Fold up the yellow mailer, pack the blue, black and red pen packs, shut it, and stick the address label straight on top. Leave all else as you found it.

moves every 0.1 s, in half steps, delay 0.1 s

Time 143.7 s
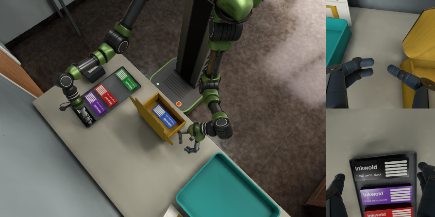C571 R393773341487599489435500576126t500412638i512586639m488587639e444729426 L533759292447569450431499572026t500522630i512479630m488478630e572765381

R501530504
R498514507
R495506510
R491504511
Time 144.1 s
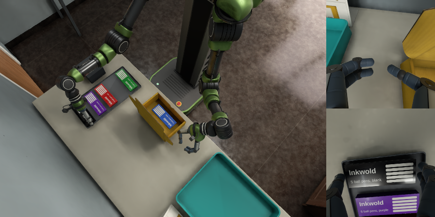C571 R393780341487599489435500576126t500412638i512586639m488587639e445730427 L533759292447569450431499572026t500522630i512479630m488478630e572765381

R492504513
R495508510
R498510507
R499510504t500501500m500501499
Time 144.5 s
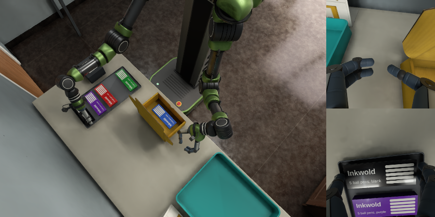C571 R392780342487598489435500576126t500412638i512586639m488586640e444731427 L533759292447569450431499572026t500522630i512479630m488478630e572765381

Rt500501500
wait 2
Rt500502501m500502498
hold
Rt500505503i500495503m500497502
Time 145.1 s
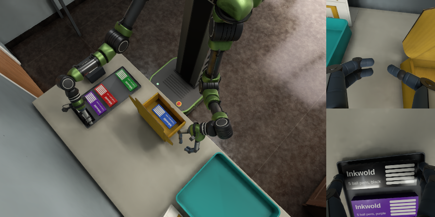C571 R392781342487598488435500576126t500411637i512587639m488585639e444731427 L533759292447569450431499572026t500522630i512479630m488478630e572765381

R499506504m500498502
R498508507t500504503
Rt500499499i500494503m500502499
Ri500495503
R499510504t500501500i500499500m500501499
R499510504t500508505i500496502m500496502
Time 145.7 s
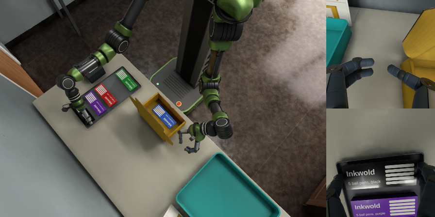C571 R392781342486598489435500576126t500411636i512586640m488584640e444731428 L533759292447569450431499572026t500522630i512479630m488478630e572765381

Rt500514508i500490505m500491505
Rt500519509i500485507m500486506
Ri500485507
Ri500484507
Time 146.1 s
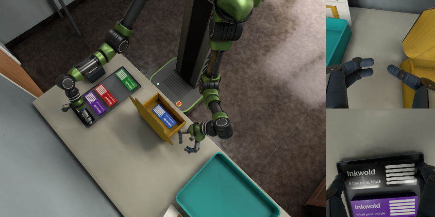C571 R392781342486598488435500576126t500414639i512585640m488583641e444730427 L533759292447569450431499572026t500522630i512479630m488478630e572765381

hold
Ri500489504m500486505
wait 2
R500506506
R500502506
R499496504
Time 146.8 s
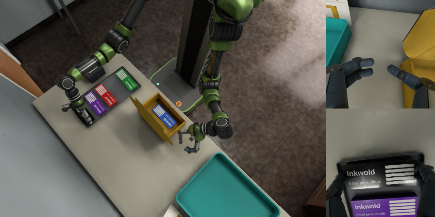C571 R392781342487598488435500576126t500414638i512581641m488582641e444730428 L533759292447569450431499572026t500522630i512479630m488478630e572765381

R499492504
R499486504
R499478504
R501472504
